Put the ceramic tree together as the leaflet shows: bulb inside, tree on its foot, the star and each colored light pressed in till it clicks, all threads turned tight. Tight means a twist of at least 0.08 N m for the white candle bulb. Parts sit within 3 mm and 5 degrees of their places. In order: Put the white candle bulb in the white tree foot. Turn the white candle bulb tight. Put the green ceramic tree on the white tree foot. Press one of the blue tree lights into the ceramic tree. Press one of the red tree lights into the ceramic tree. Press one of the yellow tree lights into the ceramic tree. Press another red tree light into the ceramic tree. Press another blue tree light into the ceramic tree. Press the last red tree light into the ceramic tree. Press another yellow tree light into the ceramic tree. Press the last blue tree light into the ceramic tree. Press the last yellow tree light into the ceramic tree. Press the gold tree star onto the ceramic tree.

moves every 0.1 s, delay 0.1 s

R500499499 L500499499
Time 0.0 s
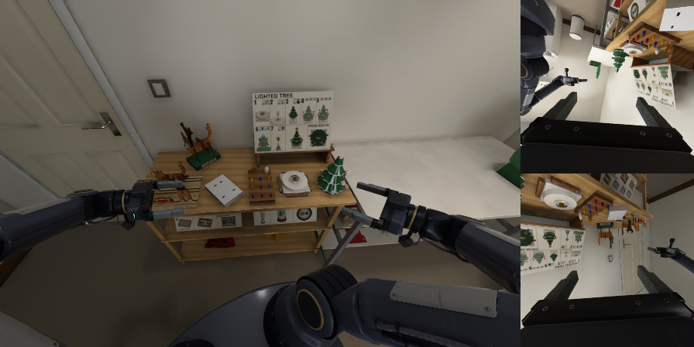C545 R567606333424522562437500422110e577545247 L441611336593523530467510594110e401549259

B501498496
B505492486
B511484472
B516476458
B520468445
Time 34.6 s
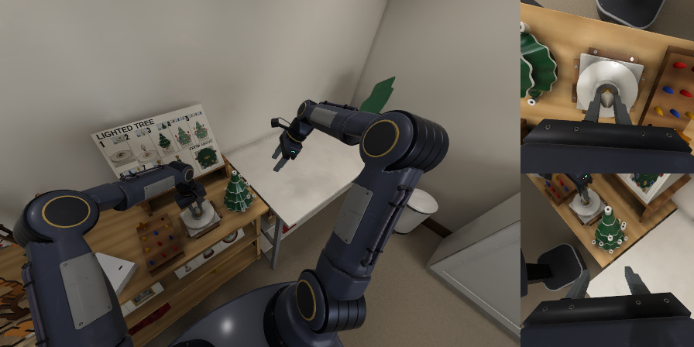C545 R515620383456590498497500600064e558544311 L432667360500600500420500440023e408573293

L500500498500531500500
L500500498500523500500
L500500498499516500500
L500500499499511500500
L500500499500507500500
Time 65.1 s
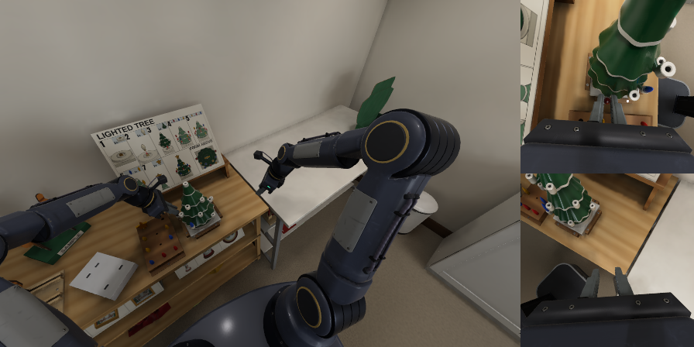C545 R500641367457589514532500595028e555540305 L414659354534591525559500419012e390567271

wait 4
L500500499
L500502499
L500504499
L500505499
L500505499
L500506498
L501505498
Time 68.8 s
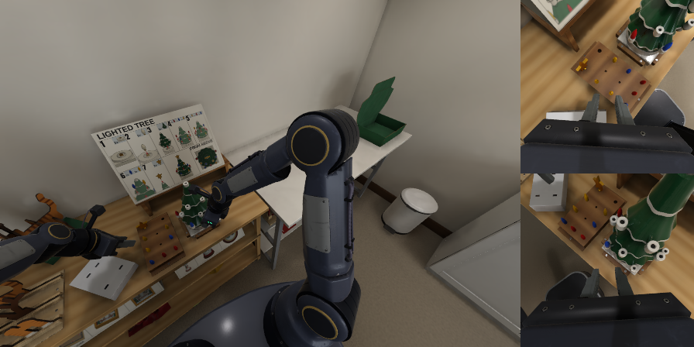C545 R448652336454588506513500599028e526542312 L386653317513590541596500470029e395549238

R453513476500493501500 L474497463500481500500
R453513478500493501500 L474498463500481500500
R452514480500493501500 L473498462500481500500
R451515484500493501500 L474497462500481500500
R450517489500493501500 L476498464500482500500
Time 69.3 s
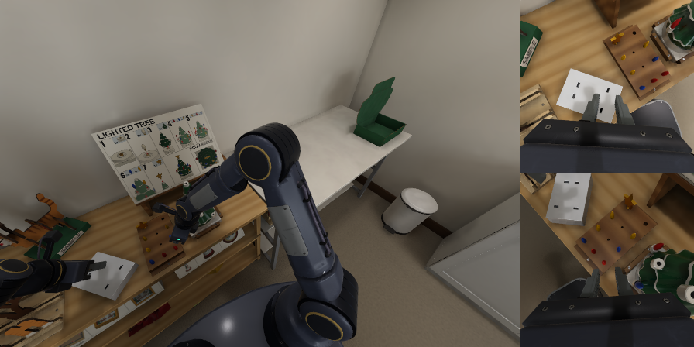C545 R422659325453588500501501600028e505549312 L371652298498590544600500505029e402543227

R451517493500494501500e461528500 L479498469500484500500
R455517496500494501500 L484498476500488500500
R460517497500495501500 L490498483500492501500
R471513499501497501500 L496499491500496501500
R481508499501498501500
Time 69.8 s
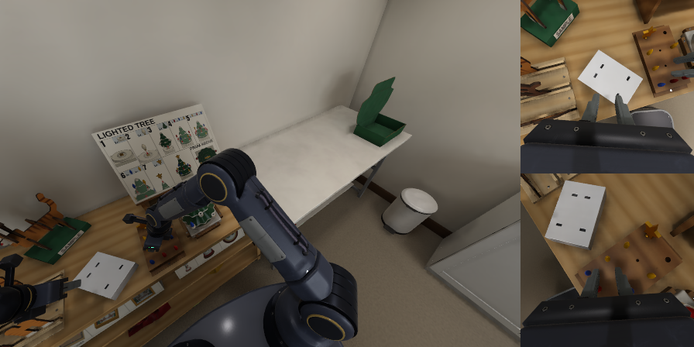C545 R398669322453588495490501600028e485564313 L363651285488590542596500527029e407541222

R491503500
hold
hold
L501499500
hold
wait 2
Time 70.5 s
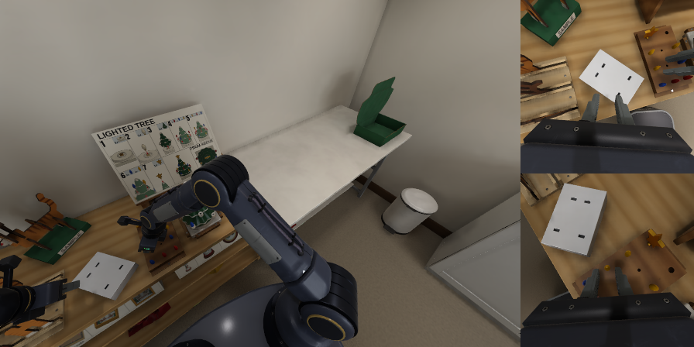C545 R395670322452588495489500599028e481568313 L362651285487590542596500528029e407541222

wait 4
R502499500 L502499500
hold
hold
hold
R498507499
R495514499
R494517499
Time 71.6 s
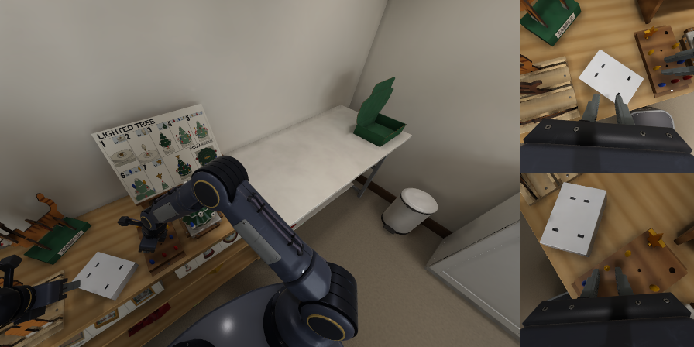C545 R394672322452588495489500599028e481569313 L362651285487590542596500528029e407541222

R494514499
R497509499
hold
hold
R501499499500500501472
